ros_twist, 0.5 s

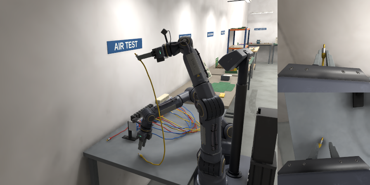R 487 159 64, 25 -1 -97, -1 -100 1, 33. L 416 260 624, 91 33 -24, 33 -94 -4, 13. Base. Camera -114 1181 746, 49 -83 -27, -86 -50 -4

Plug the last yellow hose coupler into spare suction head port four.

right_twist: {linear: {x: 0.002, y: 0.026, z: -0.013}, angular: {x: 0.00, y: 0.06, z: 0.00}}
right_gripper: {position: 0.033}
left_twist: {linear: {x: 0.010, y: -0.002, z: -0.032}, angular: {x: 0.00, y: 0.08, z: -0.02}}
left_gripper: {position: 0.000}
cmd_vel: {linear: {x: 0.000, y: 0.000}, angular: {z: 0.000}}
